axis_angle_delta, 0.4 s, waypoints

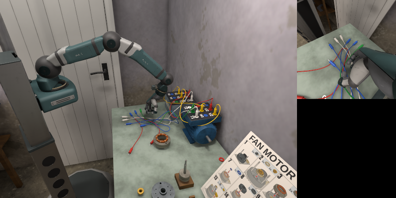R 458 -308 60, -46 -38 -80, 2 90 -44, 16, tips 17 25 107, 17 69 107, 6 44 74. Base. Camera -112 -967 657, 56 67 -49, 75 -66 -3

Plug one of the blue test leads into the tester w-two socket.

position: -2.6 0.7 -3.0; rotation: 0.66 0.11 0.75 25.8; gripper: 1.7; thumb: 0.0 0.0 0.0; index: 0.0 0.0 0.0; middle: 0.0 0.0 -0.1
